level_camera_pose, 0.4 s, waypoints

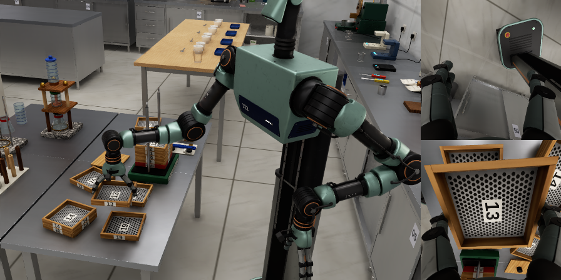R -341 945 1356, 0 100 0, -100 0 4, 126, tips 0 -79 142, 12 85 139, -12 85 139. L 316 923 976, 0 100 0, -22 0 98, 126, tips 0 75 145, 12 -74 147, -12 -74 147. Base. Camera 1085, 2 45 89, 100 -4 0
R415736589500600500400500504126t500500500i500500500m500500500 L579731494500600500478500598126t500500500i500500500m500500500 B500500500

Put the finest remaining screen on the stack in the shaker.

R405719603500600500400500501126t500528508i500475509m500475509
